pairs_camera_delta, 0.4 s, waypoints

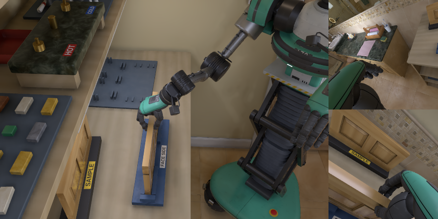R -50 59 1082, -2 72 69, -100 -7 5, 14, tips 15 30 124, 24 59 126, 6 59 125, -10 38 58, -21 39 53. L 351 43 744, 1 73 69, 70 -49 51, 96, tips 15 12 123, 21 -106 124, 4 -106 125, -13 -107 122, -28 -104 102. Base. Camera 1836, 0 -73 -69

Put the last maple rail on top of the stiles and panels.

R: position x=+0 y=+5 z=+5 rotation rx=+0.0 ry=-0.1 rz=-0.1 grip=-14 thumb thumb_x=+2 thumb_y=+23 thumb_z=-8 index index_x=-3 index_y=-13 index_z=-5 middle middle_x=-1 middle_y=-11 middle_z=-5 ring ring_x=+0 ring_y=+0 ring_z=+0 little little_x=+1 little_y=+0 little_z=+0 | L: position x=+0 y=+0 z=+1 | base forward=+0 left=+0 turn_left=+0.0
